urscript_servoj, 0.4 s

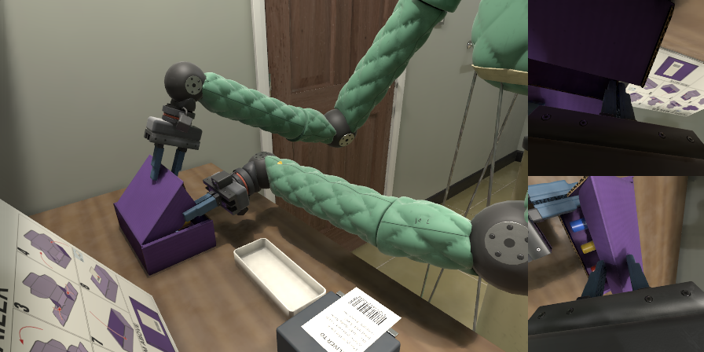R joints 16 24 -7 106 28 -94 91, 782 -347 153, 39 9 -92, 89 22 40, 34. L joints 35 -4 -76 76 -48 -89 94, 754 -250 97, 95 27 -16, -29 96 -5, 2. Torso joints 880. Base. Camera 804 374 451, -31 -85 -42, -93 36 -6
servoj([0.2874, 0.4274, -0.1289, 1.8554, 0.4891, -1.6348, 1.5850]) # right
rq_move(176) # right
servoj([0.6079, -0.0726, -1.3279, 1.3212, -0.8424, -1.5521, 1.6354]) # left
rq_move(250) # left
set_torso([0.880])
set_base([0.000, 0.000, 0.0000])

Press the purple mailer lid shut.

servoj([0.2890, 0.4258, -0.1303, 1.8523, 0.4893, -1.6329, 1.5837]) # right
rq_move(182) # right
servoj([0.5940, -0.0625, -1.3430, 1.3649, -0.8519, -1.5685, 1.6014]) # left
rq_move(207) # left
set_base([0.000, 0.000, 0.0004])
